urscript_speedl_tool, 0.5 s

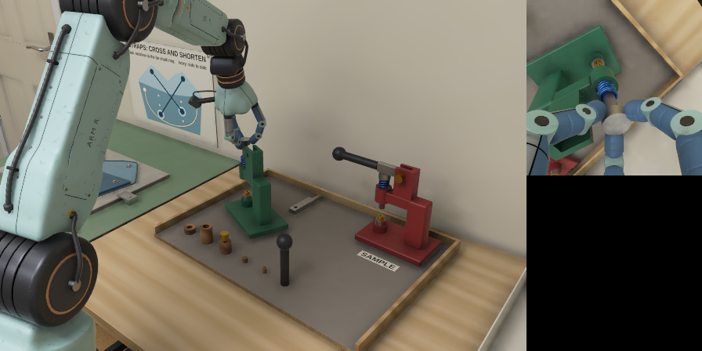R -57 450 1080, 12 97 20, 49 -23 84, 20, tips 0 -17 147, 16 9 146, -17 10 146. Base. Camera 653, -1 45 89, 100 3 0

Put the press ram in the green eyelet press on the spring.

speedl(in_tool([0.000, -0.011, 0.047, 0.01, -0.01, 0.00]), a=5)
rq_move(245)
set_thumb([0.000, 0.000, 0.000])
set_index([0.000, 0.000, 0.000])
set_middle([0.000, 0.000, 0.000])
set_base([0.000, 0.000, 0.000])
